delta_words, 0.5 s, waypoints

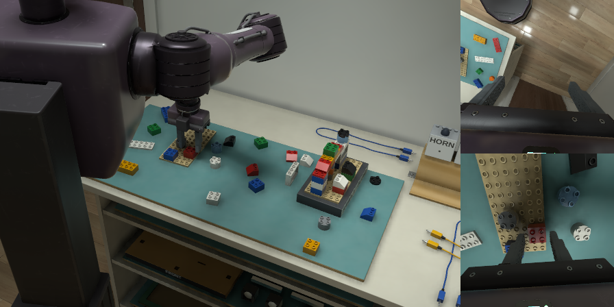R -109 935 1271, 0 100 0, 91 0 -41, 42. L -606 535 1282, 0 100 0, -99 0 13, 110. Base. Camera 991, 0 60 80, 100 -1 0

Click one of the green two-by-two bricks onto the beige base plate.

R right 85 up 25 away 24 cw 16 L left 1 tipaway 0 B500500500
